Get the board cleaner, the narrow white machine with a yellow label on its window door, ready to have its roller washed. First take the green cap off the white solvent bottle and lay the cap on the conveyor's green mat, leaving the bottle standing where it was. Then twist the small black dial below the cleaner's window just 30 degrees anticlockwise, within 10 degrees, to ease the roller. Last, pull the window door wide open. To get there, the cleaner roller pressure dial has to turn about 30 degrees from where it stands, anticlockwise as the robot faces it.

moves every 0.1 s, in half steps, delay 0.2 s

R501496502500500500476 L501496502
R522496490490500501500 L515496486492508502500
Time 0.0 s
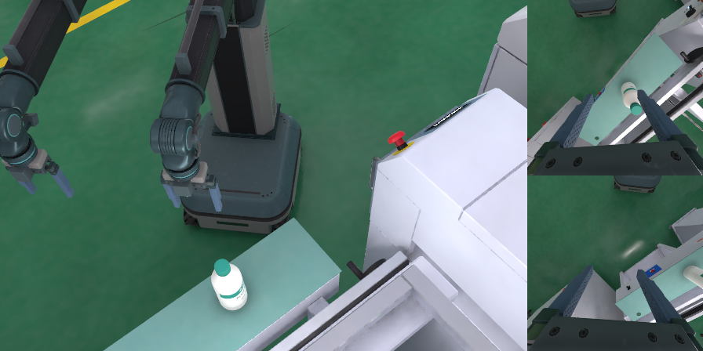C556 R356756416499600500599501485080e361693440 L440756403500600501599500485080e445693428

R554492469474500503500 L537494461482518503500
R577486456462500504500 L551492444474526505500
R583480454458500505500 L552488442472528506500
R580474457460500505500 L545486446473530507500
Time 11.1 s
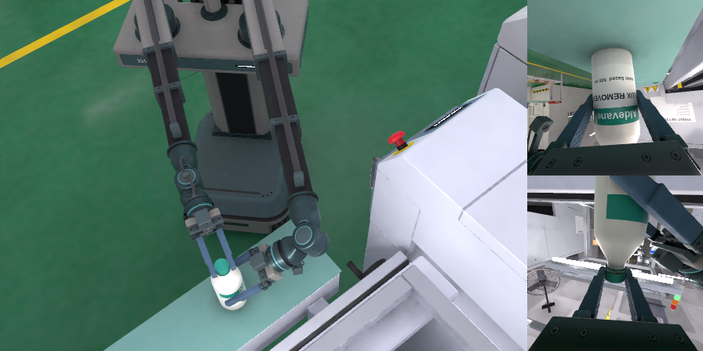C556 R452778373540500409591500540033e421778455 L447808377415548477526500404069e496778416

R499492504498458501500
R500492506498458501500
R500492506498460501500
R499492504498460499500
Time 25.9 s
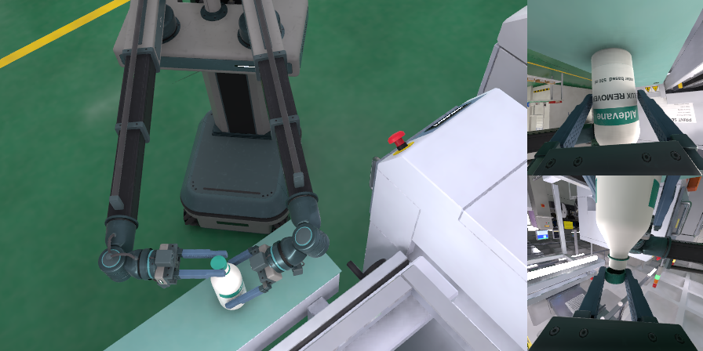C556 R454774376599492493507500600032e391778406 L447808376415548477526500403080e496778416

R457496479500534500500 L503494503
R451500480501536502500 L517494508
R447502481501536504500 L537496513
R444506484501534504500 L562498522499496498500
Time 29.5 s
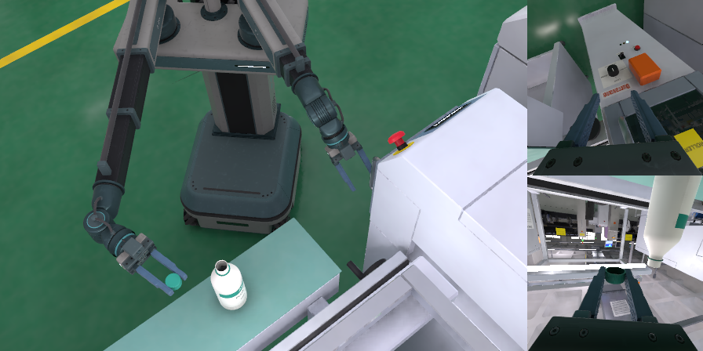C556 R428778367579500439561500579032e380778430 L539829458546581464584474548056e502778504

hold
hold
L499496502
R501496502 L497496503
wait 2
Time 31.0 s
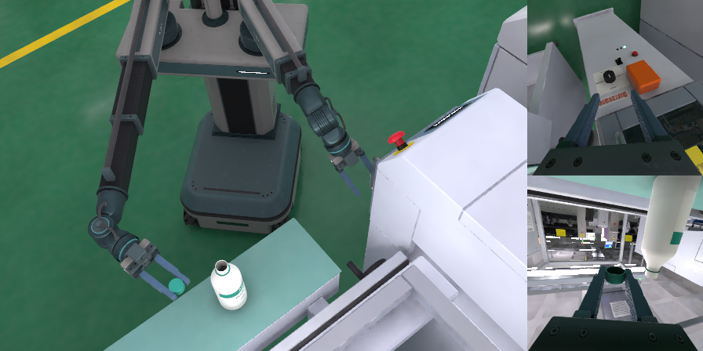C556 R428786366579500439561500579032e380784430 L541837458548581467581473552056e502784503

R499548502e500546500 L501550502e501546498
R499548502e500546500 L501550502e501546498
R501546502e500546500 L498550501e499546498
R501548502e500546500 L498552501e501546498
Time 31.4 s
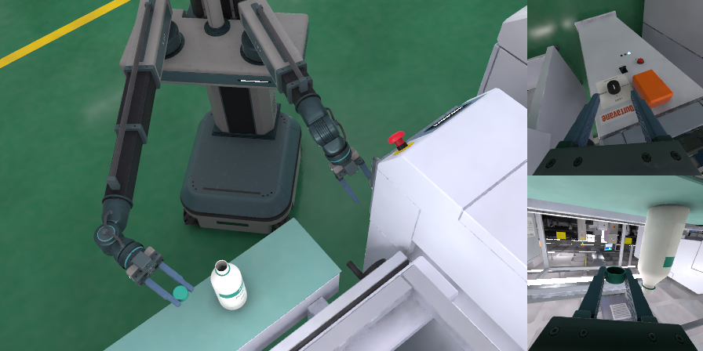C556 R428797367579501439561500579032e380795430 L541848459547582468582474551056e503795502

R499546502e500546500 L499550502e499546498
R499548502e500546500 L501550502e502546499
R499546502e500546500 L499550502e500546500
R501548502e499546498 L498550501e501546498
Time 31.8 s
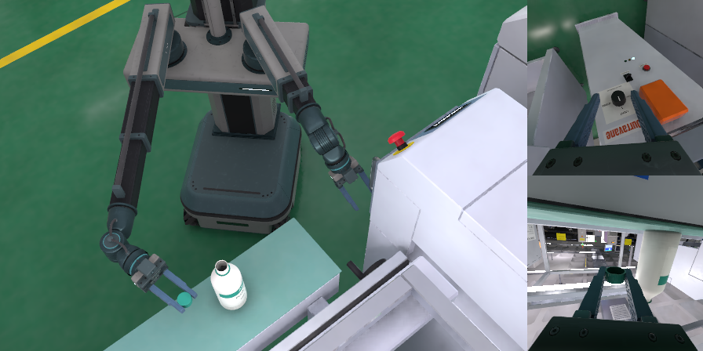C556 R428807367579501439561500579032e380805430 L541858459547582468582474551056e503805502

R499548502e499546498 L499552502e501546498
R499546502e499546498 L501550502e502546499
R499540502e499546498 L501542502e499546502
R501528502e499540498 L500532500e495540504
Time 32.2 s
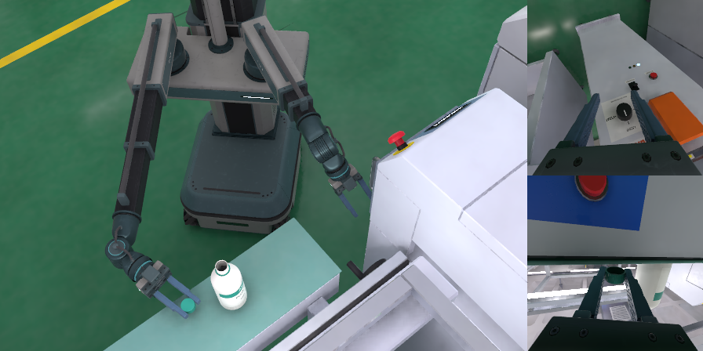C556 R428817367579501439561500579032e380815430 L541868459547582468582474551056e503815502

R500514500e499524498 L498518501e496524501
hold
R499496502
hold
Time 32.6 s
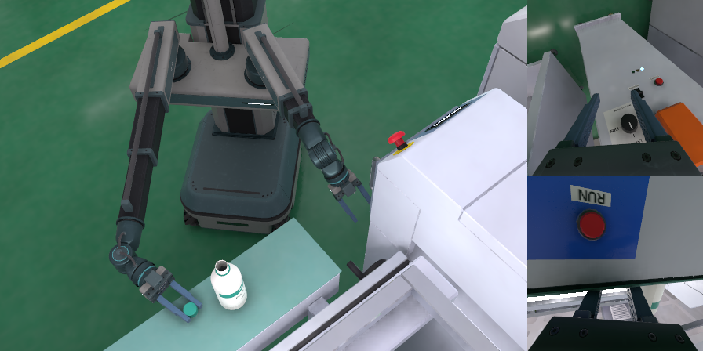C556 R428823366579500439561500579032e380823430 L541874458548581467581473552056e502823503

hold
hold
R499496502500500500522
hold
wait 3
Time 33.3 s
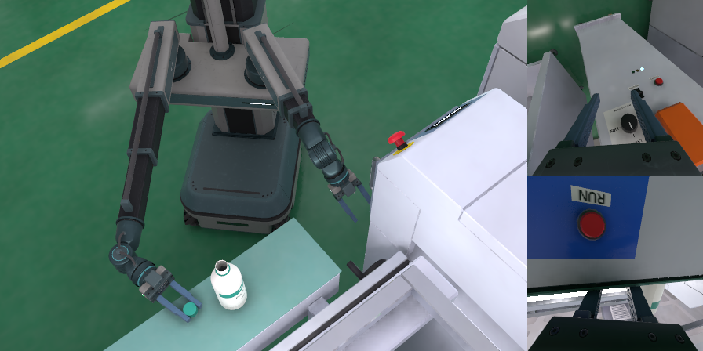C556 R428823367579500439561500579032e380823430 L541874458548581467581473552056e502823503

hold
R487492512 L505492496497500497500
R461486532497500497500 L519480486493500489500
R437482549496500495500 L531472477489500484500
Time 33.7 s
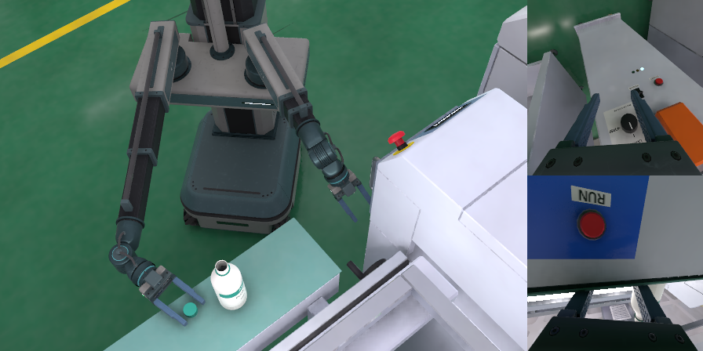C556 R428823367579500439561500579054e380823430 L541874458548581467581473552056e502823503

R428484555496500495500 L534470472489498484500
R429488557 L535472470489498484500
R429492557498500499500 L533474468492498486500
R442494545 L529478471493500489500
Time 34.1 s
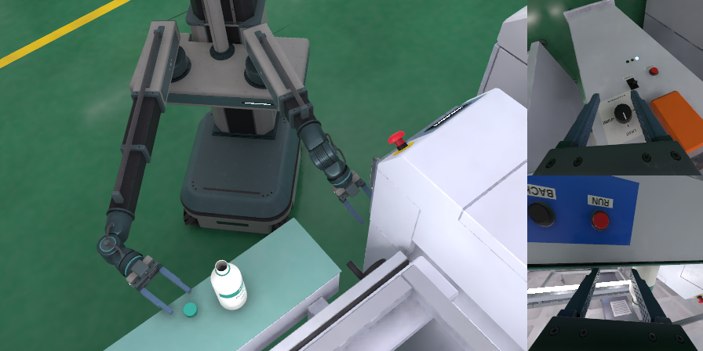C556 R417821375579497439561500579054e371823438 L547870454555575463579469554056e503823501

R470494525 L522484475
L514492484
L506496492
hold
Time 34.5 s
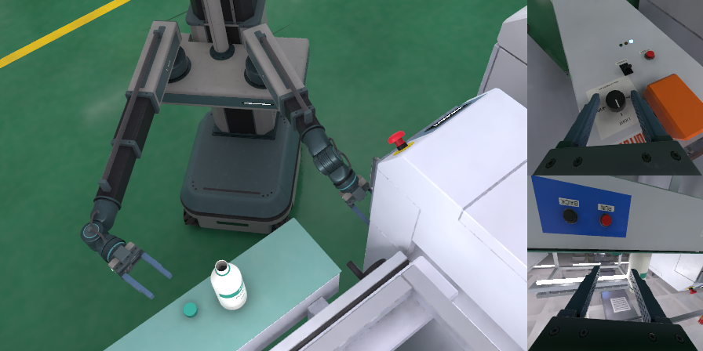C556 R406820384579495439562500579054e361823446 L553866448560569460576466556056e506823497

hold
L499496502500500500460
L499496502500500500460
L500496500500500500460
L500496500
hold
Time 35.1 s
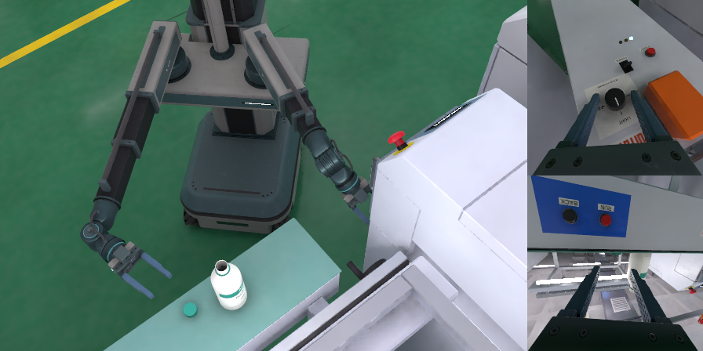C556 R406820383579495439561500579054e361823446 L553866447560569459576466556056e506823496

R499496502 L499496502500500500460
L499496502500500500490
L499496502500500500490
L499496502495500504490
L499496502484502511500
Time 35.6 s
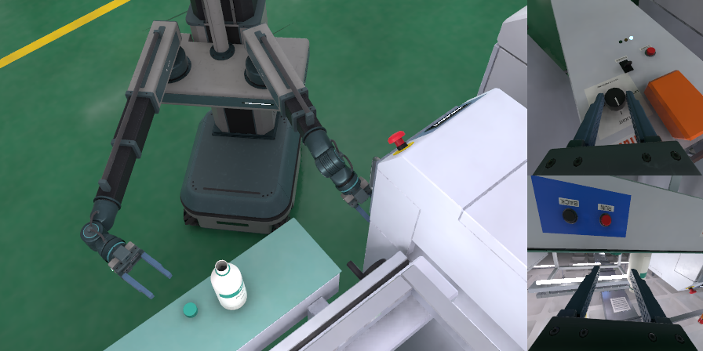C556 R406820383579495439561500579054e361823446 L554866447560569459576466555039e506823495

L499496502476502519500
L499494502473502524500
L499494502473500524500
L499494502476500525500
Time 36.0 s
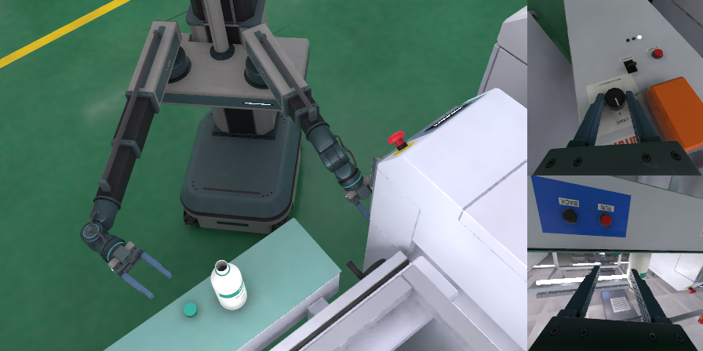C556 R406820383579495439561500579054e361823446 L553866446553569451579480558039e509823499

L499494502478500527500
L499494502479500529500
L501494504484500523511
L501494504
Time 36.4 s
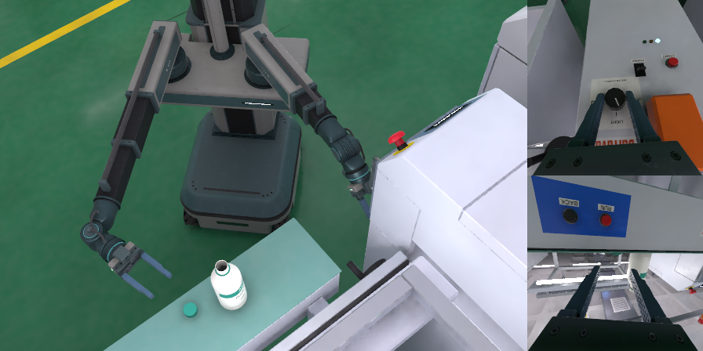C556 R406820383579495439561500579054e361823446 L553866446539569439581506559039e515823506

hold
L501494504500500500500
L493498512
L476498534
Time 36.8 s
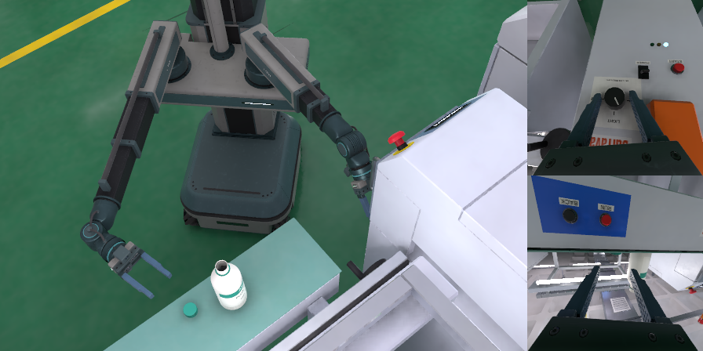C556 R406820384579495439561500579054e361823446 L553866446534568435580515558050e519823508

L459498549502506499500
L453500555505516496500
L455504548509524493500
L462506535511528493500
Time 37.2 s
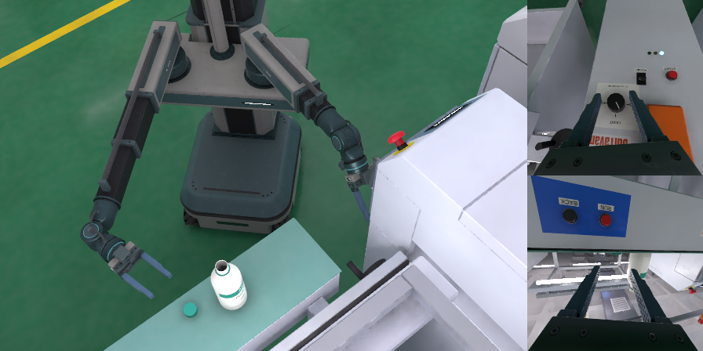C556 R406820384579495439561500579054e361823446 L548866453532569435582515556050e515823514

L471506523511530493500
L480506516508532492500
L488506510508532492480
L497506503508532492500
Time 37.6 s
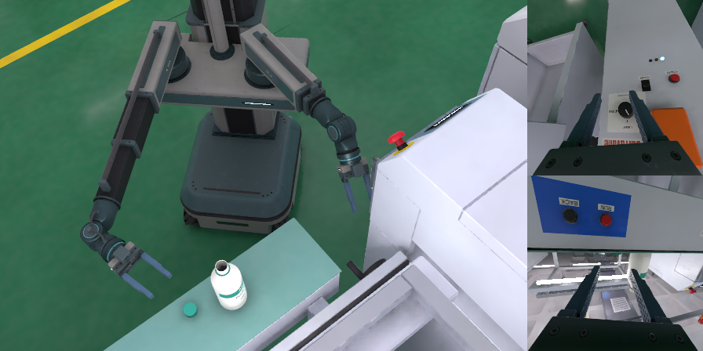C556 R406820383579495439561500579054e361823446 L540868460522572434592507539050e512823522

L501504498507526494500
hold
hold
L499496502499500498500
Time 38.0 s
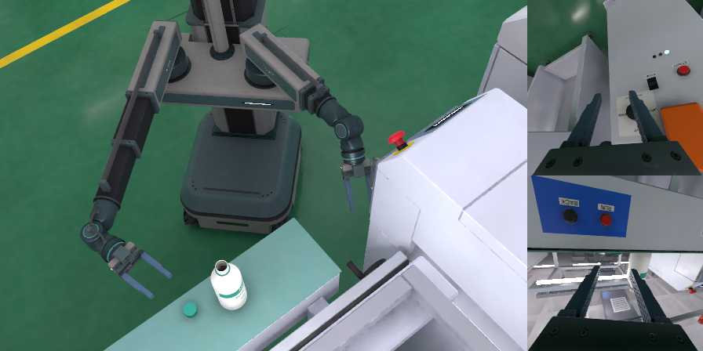C556 R406820383579495439561500579054e361823446 L540869460513574434598501520042e516823522

hold
L501498502
hold
hold
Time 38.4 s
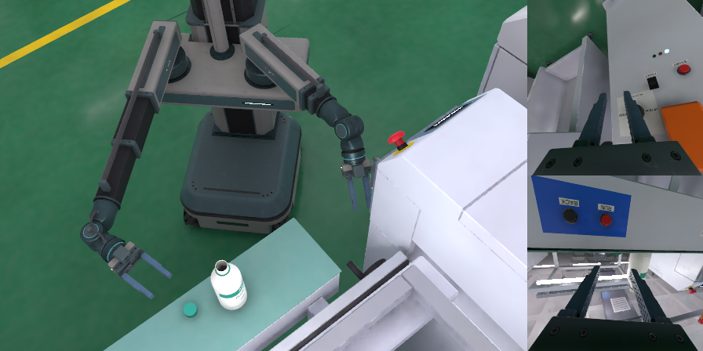C556 R406820383579495439561500579054e361823446 L540869460513574434598500519030e517823522

L499498502500500500500
hold
hold
L501496502
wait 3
L500494500
R499488502e500490500 L500488500e499490498
R499478502e500480500 L499478502e499480498
R499464502e500468500 L499466502e500468500
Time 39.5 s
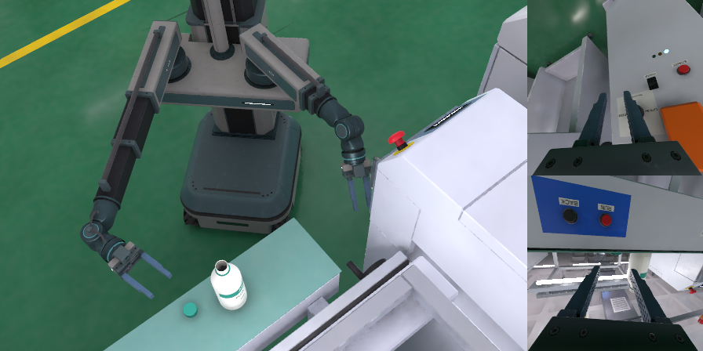C556 R406820383579495439561500579054e361823446 L540869460513574434598500519030e517823522

R501456502e500462500 L499456502e501462502
R501446502e499454498 L501446502e499454502
R501438502e499454498 L501438502e498454507
R499438502e499454498 L501440502e499454504
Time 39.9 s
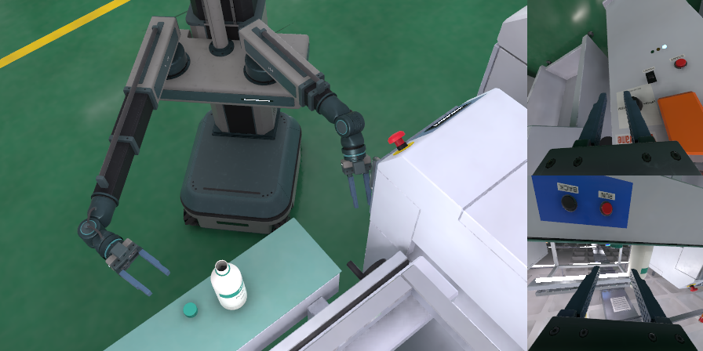C556 R406814383579495439561500579054e361817446 L540863460513574434598500519030e517817522

R499442502e500454500 L498442501e499454502
R499448502e500454500 L498446501e500454500
R501446502e500454500 L499442502e499454502
R501444502e500454500 L499442502e499454502
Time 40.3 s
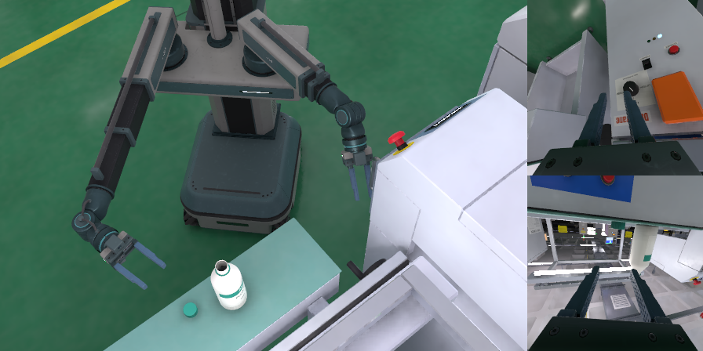C556 R406803383579494439561500579054e361807446 L540853460513573433598500519030e517807522

R499444502e500454500 L499444502e501454502
R499446502e500454500 L501446502e500454500
R499444502e500454500 L501442502e501454502
R501446502e500454500 L501444502e501454502
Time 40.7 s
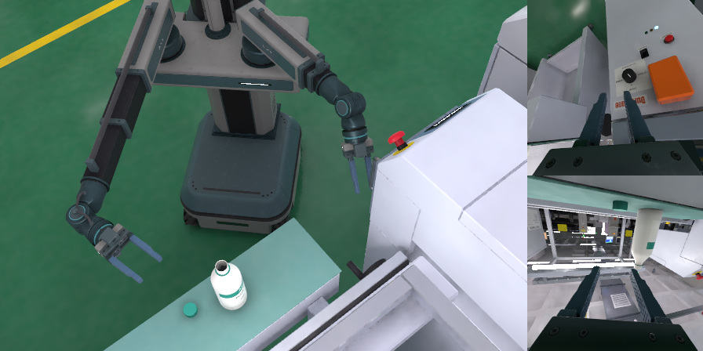C556 R406793383579494439561500579054e361797446 L540843460513573433598500519030e516797522

R501444502e500454500 L499442502e499454502
R499444502e500454500 L499442502e498454501
R499446502e500454500 L499444502e500454500
R499446504e500454500 L499444502e500454500
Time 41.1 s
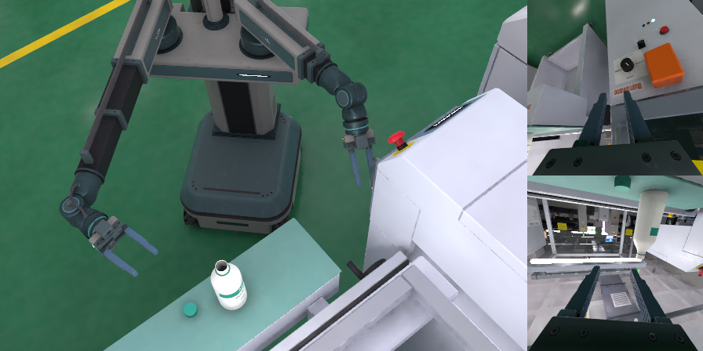C556 R406783383579494439561500579054e361787446 L540833460513573433598500519030e517787522

R499446504e500454500 L501446502e500454500
R499446502e500454500 L501446502e500454500
R499452502e499454498 L501450502e501454496
R501462502e500458500 L499460502e500458494
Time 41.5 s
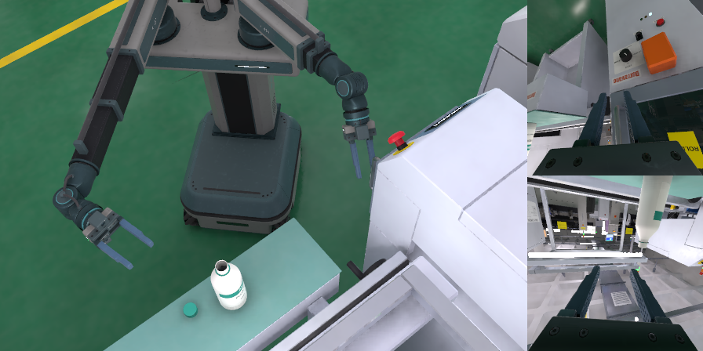C556 R406773383579494439561500579054e361777446 L540823460513573433598500519030e516777522

R501474502e500472500 L499474502e501472496
Re500490500 L499488502e499490498
R499496502
hold
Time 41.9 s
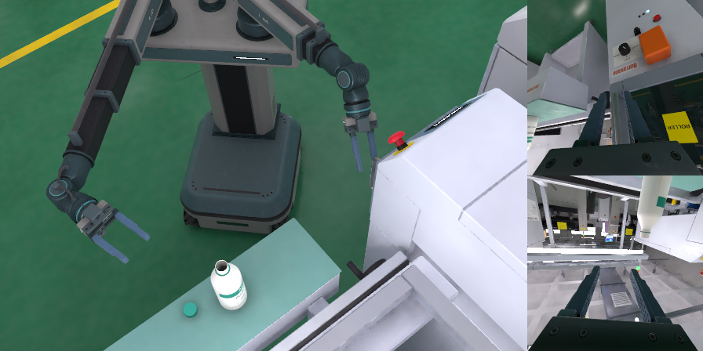C556 R406766383579496439561500579054e361768446 L540815460513574434598500519030e517768522

L501496502
hold
L500496500
L502496483
L503498464
L506498453
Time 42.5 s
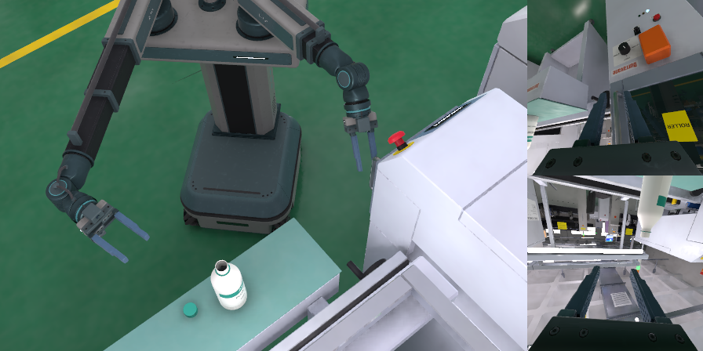C556 R406766383579496439561500579054e361768446 L540815460513574434598500519030e517768522

L508498452
L506496461
L505496472500500500500
L503496487
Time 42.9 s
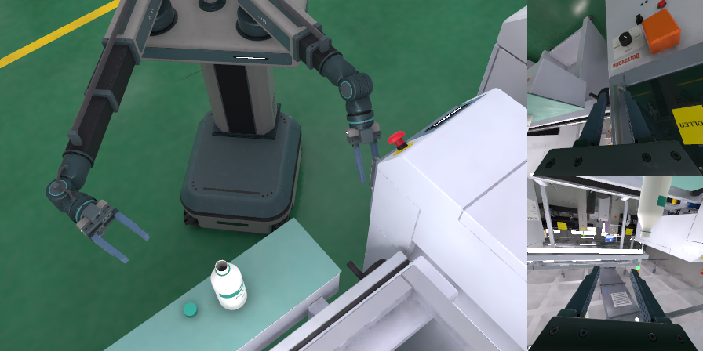C556 R406766383579496439561500579054e361768446 L541815450513574434598500519030e519768513

hold
hold
L499496502500500500494
hold
hold
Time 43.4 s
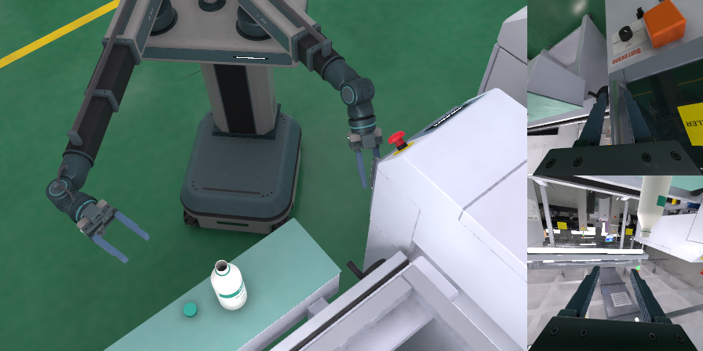C556 R406766383579496439561500579054e361768446 L542815447513574434598500520030e520768509

hold
L499496502500500500494
hold
L499496502500500500494
hold
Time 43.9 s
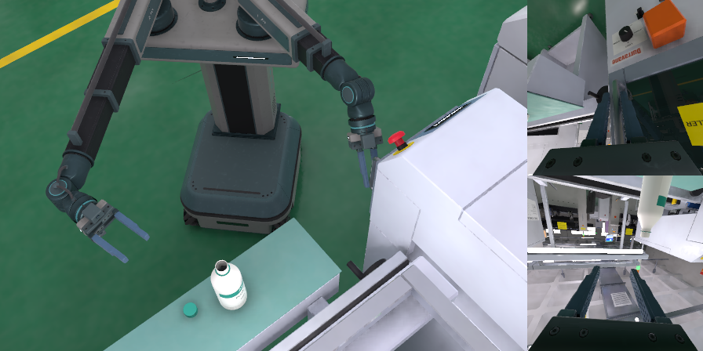C556 R406766383579496439561500579054e361768446 L542815447513574434598500520018e520768509

R499496502 L496496501501500502496
hold
L496496501502500499496
hold
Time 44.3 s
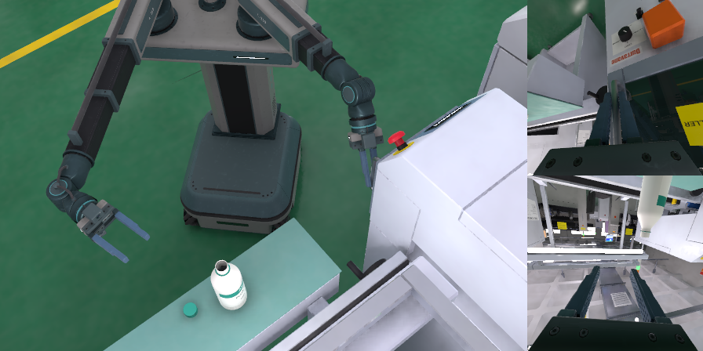C556 R406766383579496439561500579054e361768446 L542815447513574434598501520012e520768509

L493496506502504499500
L488496516501510498500
L480498533502520499500
L471498554502530499500
L469498567502534499500
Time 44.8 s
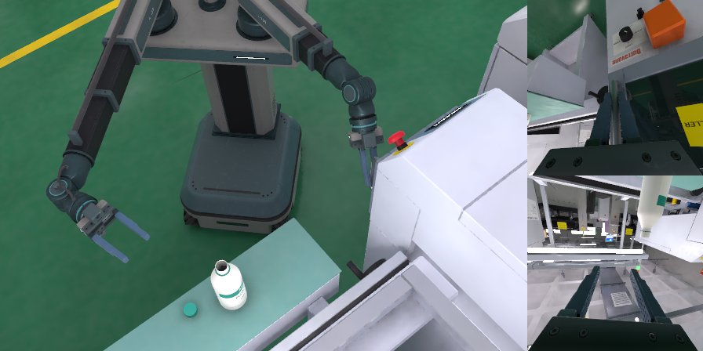C556 R406766383579495439561500579054e361768446 L542815448511574434598501517012e520768510

L472498572502536499500
L477498573501536498500
L481498576501536498500
L486498578501538498500
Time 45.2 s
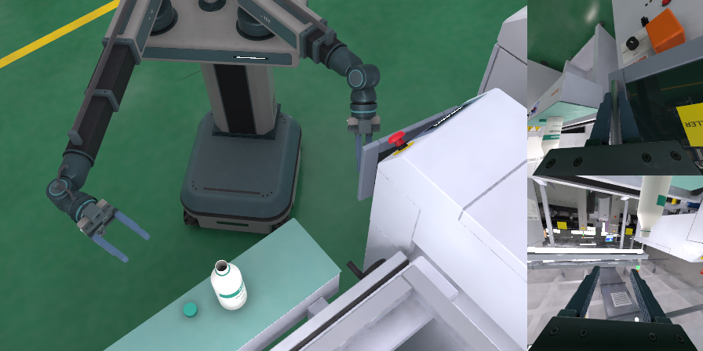C556 R406766383579495439561500579054e361768446 L536815460495574433600501494012e523768521

L492498583501538498500
L500500591501536498500
L509500599501534498500
L518500603501532498500
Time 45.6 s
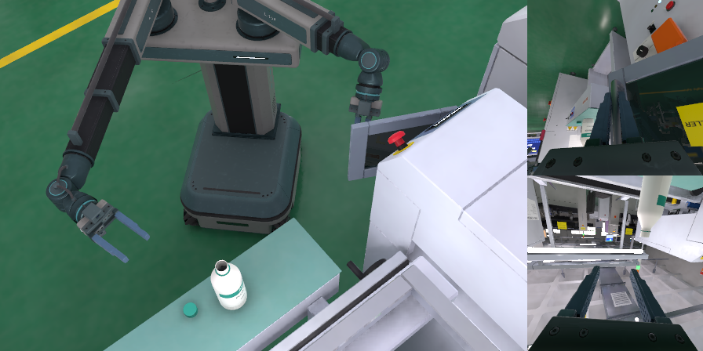C556 R406766383579495439561500579054e361768446 L534815476478574436595501468012e529768533

L529500604501528498500
L538500601501524498500
L549500596501518498500
L559500592501514498500
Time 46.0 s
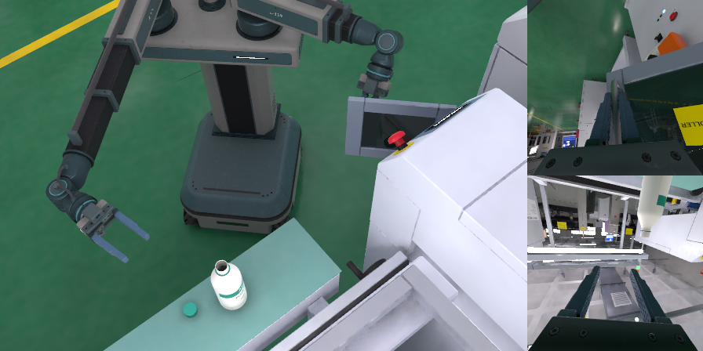C556 R406766383579495439561500579054e361768446 L537815496464574443585501447012e538768545

L567500585501510498500
L573500577501508498500
L581500569
L588500563501502498500
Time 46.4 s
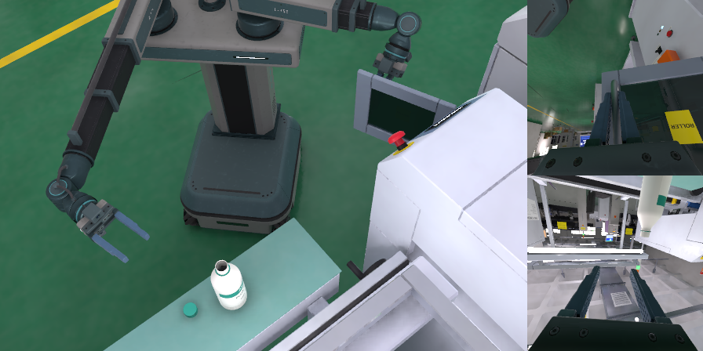C556 R406766383579495439561500579054e361768446 L549815515457574448578501437012e552768556

L594498555
L589498544
L573498530
L548498518
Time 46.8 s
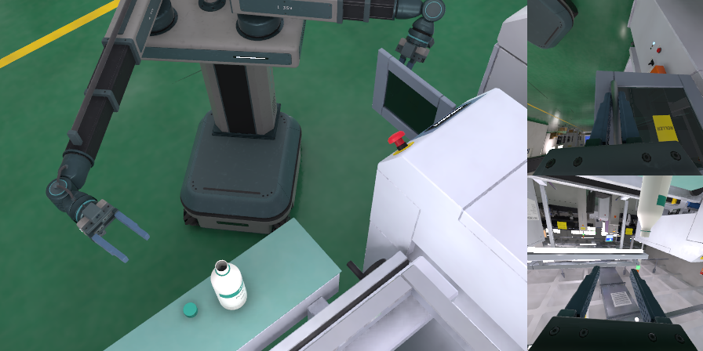C556 R406766383579495439561500579054e361768446 L566815528456574449576500435012e569768565

L525498508502498499500
hold
hold
hold
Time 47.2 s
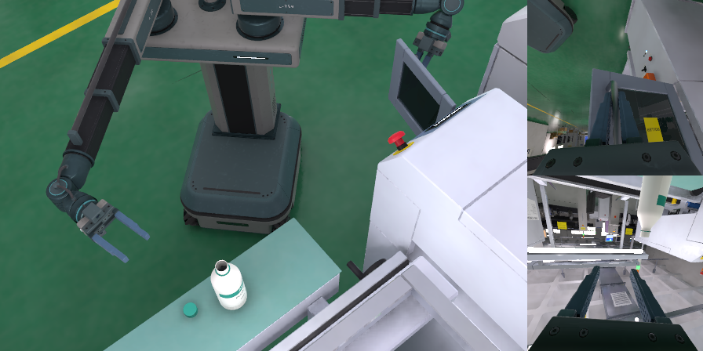C556 R406766383579495439561500579054e361768446 L577815532456574449576500435012e579768568

L500498500502500499515
hold
hold
hold
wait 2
